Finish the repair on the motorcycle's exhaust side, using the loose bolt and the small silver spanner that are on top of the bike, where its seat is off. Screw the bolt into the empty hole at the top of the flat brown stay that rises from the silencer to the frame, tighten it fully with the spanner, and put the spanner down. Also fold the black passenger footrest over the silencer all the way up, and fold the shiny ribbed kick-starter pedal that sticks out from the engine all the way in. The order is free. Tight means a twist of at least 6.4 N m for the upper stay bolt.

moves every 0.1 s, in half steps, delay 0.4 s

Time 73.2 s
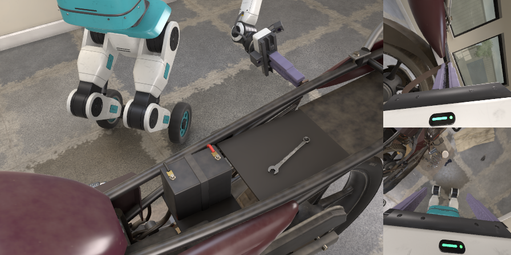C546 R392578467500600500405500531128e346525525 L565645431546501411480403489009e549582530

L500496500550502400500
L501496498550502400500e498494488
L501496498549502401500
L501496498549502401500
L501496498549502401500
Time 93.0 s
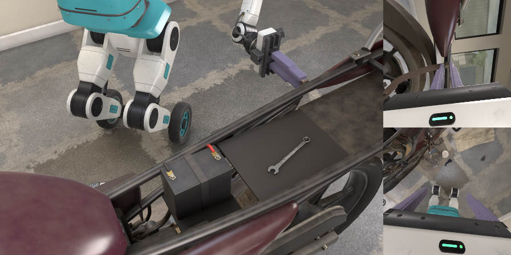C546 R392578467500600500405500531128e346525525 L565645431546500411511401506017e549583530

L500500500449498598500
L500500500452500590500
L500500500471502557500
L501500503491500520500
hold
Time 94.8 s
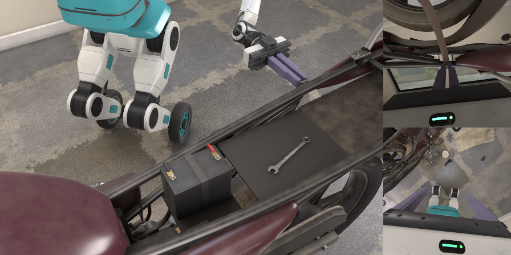C546 R392578467500600500405500531128e346525525 L565645431546500411589498546009e548592542

L502500501551500402500
L502500501552502400500
L502498501551500402500e499486482
L502498501549500401500
L502498501549500401500
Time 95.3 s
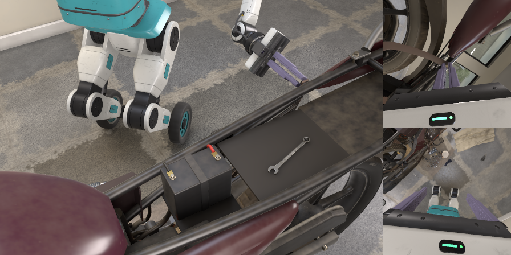C546 R392578467500600500405500531128e346525525 L565645431546501411551418526009e549585533

L502496501550500400500
L502496501549500401500
L502496501549502401500
L502496501549502401500
L500496500549500401500e498496484
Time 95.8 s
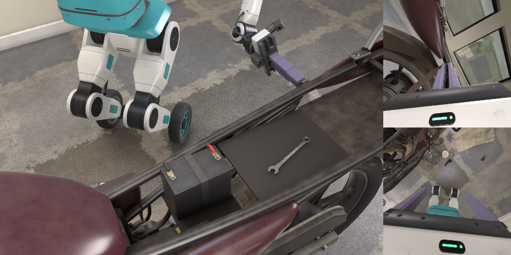C546 R392578467500600500405500531128e346525525 L565646431546501411462410479009e549580527

L500496500548500399500
L500494500550502400500
L500494500549502401500
L498496499549502401500
L499496497547502407510
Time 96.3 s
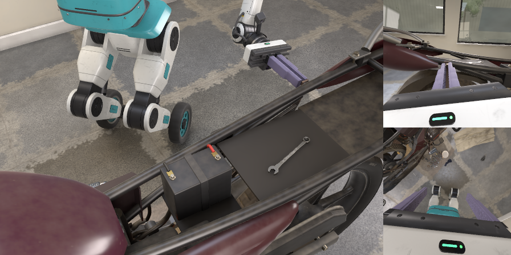C546 R392578467500600500405500531128e346525525 L565646431546501411412492454009e548578521

L499496497527502442508e500500496
L498496499509500480500
hold
hold
hold
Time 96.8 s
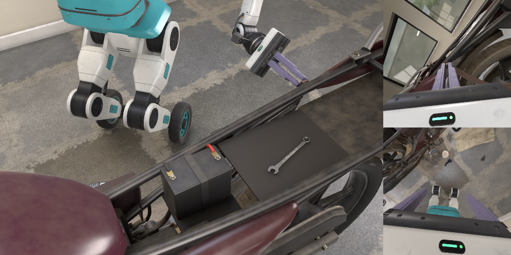C546 R392578467500600500405500531128e346525525 L565646431546501411448581474009e547575517

L500504500497502507500
L500502500478500541500
L500500500460500578500
L500502500452500597500
L500500500449500598500
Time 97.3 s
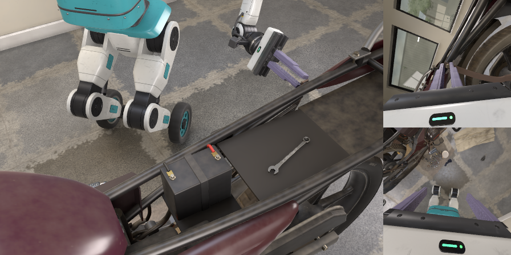C546 R392578467500600500405500531128e346525525 L565645431546500411456587477017e547576517

L500500500449500598500e504510521
L500500500451500599500
L500500500450498600500
L498502499448500600500
L500500500449500598500
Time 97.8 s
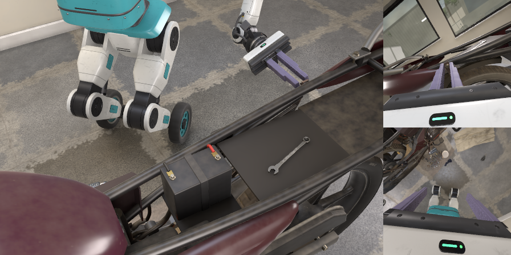C546 R392578467500600500405500531128e346525525 L565645431546500411415529456017e548577520

L500500500451500599500
L499500502451498599500e501514522
L501500503449498598500
L500500500449500598500
L500500500451500599500
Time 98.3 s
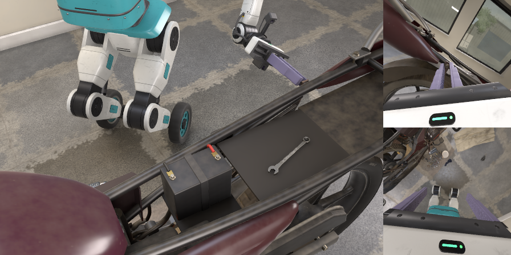C546 R392578467500600500405500531128e346525525 L565645431545500411435431467017e549579525

L500500500451500599500e500518530
L500500500448500600500
L500500500448500600500
L500500500451500599500
L500500500451500599500e496528535
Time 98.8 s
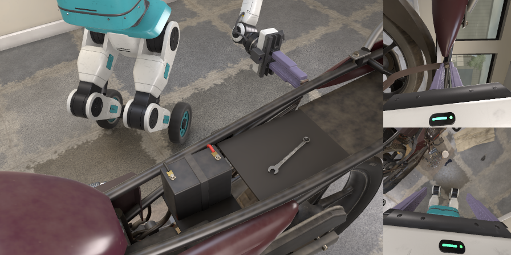C546 R392578467500600500405500531128e346525525 L565645431546500411521403510017e549583531

L500500500454500591500
L500502500471500557500
hold
hold
L500500500500500500500
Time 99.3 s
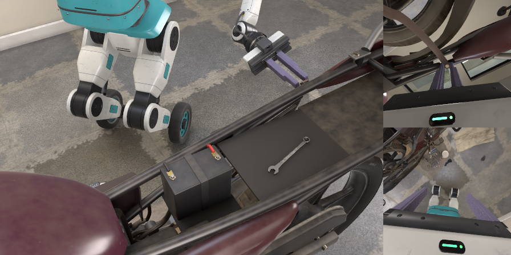C546 R392578467500600500405500531128e346525525 L565645431546500411585472544017e548589539

hold
L500500500500500500483
hold
hold
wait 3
L500500500503500493500
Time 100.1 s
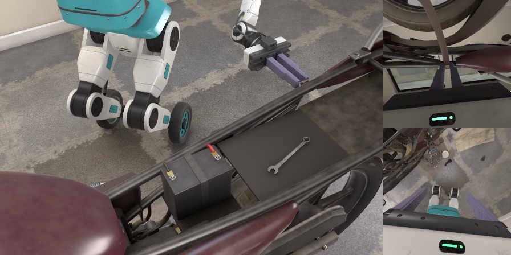C546 R392578467500600500405500531128e346525525 L565645431546500411589500546017e548592542

L500500500522500459500
L500500500540500422500
L500500500550502404500
L500498500551502402500
L500498500551500402500
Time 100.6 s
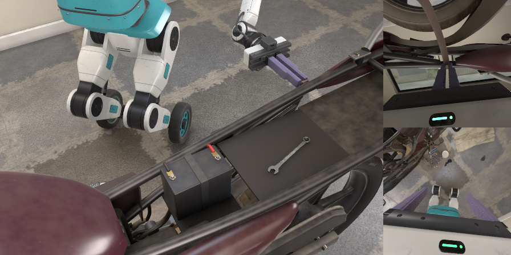C546 R392578467500600500405500531128e346525525 L565645431546500411589498546009e548592541

L500498500548500405500e501488478
L500498500535500428500
L500498500522500453500
L500498500517500466500
L500498500516500468500
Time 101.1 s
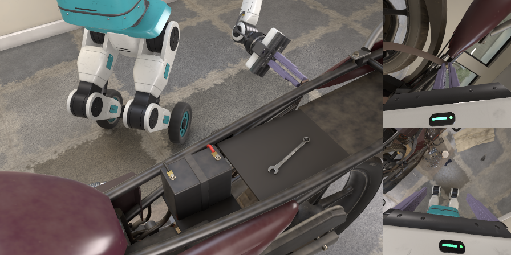C546 R392578467500600500405500531128e346525525 L565645431546501411551417525009e549584533

L500498500516500468500
L500498500519502462500
L500498500531502439500
L500498500543500416500
L500498500548500405500
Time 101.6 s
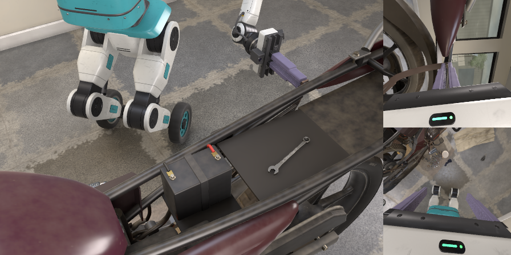C546 R392578467500600500405500531128e346525525 L565645431546501411506400502009e549583530

L500496500547502407500
L500496500535500428500
L500496500522500453500
L500496500518500464500
L500496500517500466500
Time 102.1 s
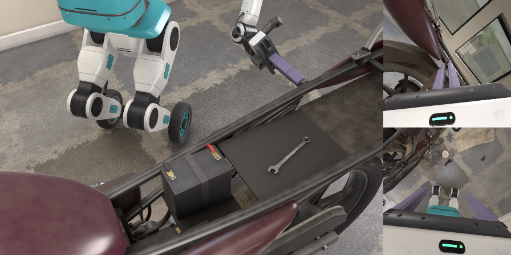C546 R392578467500600500405500531128e346525525 L565646431546501411446421472009e549580525

L500496500514500467500
L500496500516502463500
L500496500530502441500e499498497
L500496500544500414500
L500496500548500403500
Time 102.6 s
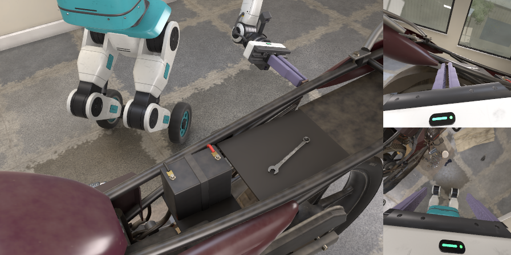C546 R392578467500600500405500531128e346525525 L565646431546501411417464457009e548578522

L500496500549502401500
L500496500549502401500
L498496499547502407510
L500500500496500509508
hold
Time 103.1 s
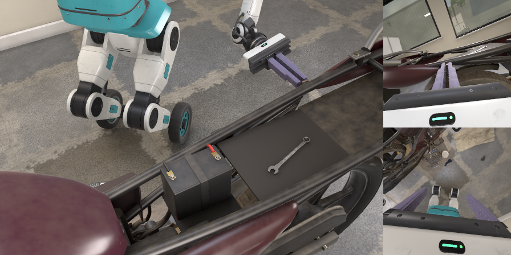C546 R392578467500600500405500531128e346525525 L565646431546501411416533457009e548577520

L502500501489500519500
hold
hold
L497502501480500537500
L497502503461500575500
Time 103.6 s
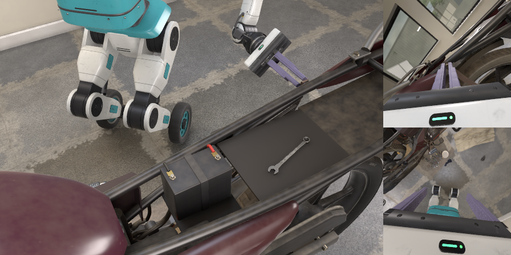C546 R392578467500600500405500531128e346525525 L565645430546501411432565466019e547576518

L497502501453500589500
L499500502452500590500e504510517
L500500500454500591500
L500500500454500591500
L500500500454498591500
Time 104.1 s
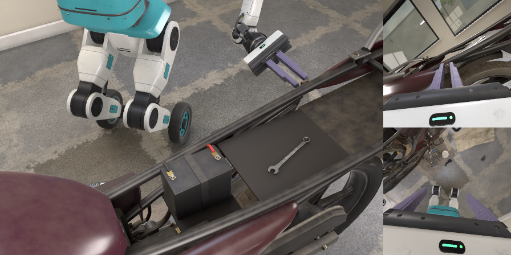C546 R392578467500600500405500531128e346525525 L565645431545500411418539458018e548576518

L500500500454500591500
L500500500452500590500
L500500500455500589500e502510520
L500500500455500589500
L500500500454500591500
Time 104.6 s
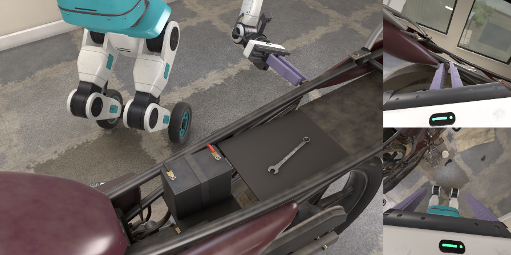C546 R392578467500600500405500531128e346525525 L565645431546500411425446461018e548579522

L500500500454500591500
L500500500454500591500e500514524
L500500500454500591500
L500500500454500591500
L500500500455500589500
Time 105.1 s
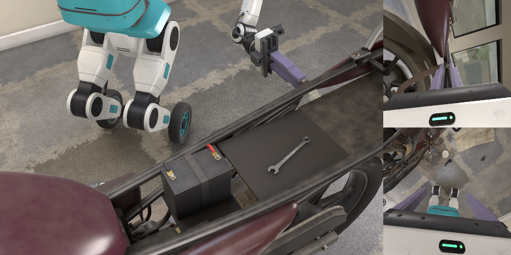C546 R392578467500600500405500531128e346525525 L565645431546500411496400498018e549581527

L500500500455500589500e498522530
L500500500452500590500
L500502500456500586500
L500500500473500552500
L499500502490500518500
